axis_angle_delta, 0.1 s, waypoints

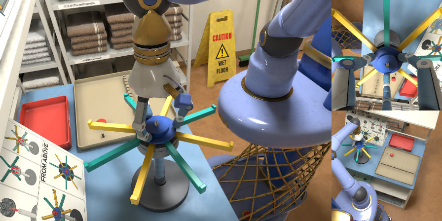R 479 178 228, 0 1 -100, 95 -30 -1, 59, tips 0 -38 147, 33 19 147, -33 19 146. Base. Camera 574 536 585, -23 -72 -66, -95 32 -2

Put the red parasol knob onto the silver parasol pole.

position: 0.0 0.0 1.5; gripper: 6.1; thumb: 0.0 -0.1 0.0; index: 0.1 0.1 0.0; middle: -0.1 0.0 0.0
base: 0.0 0.0 0.0
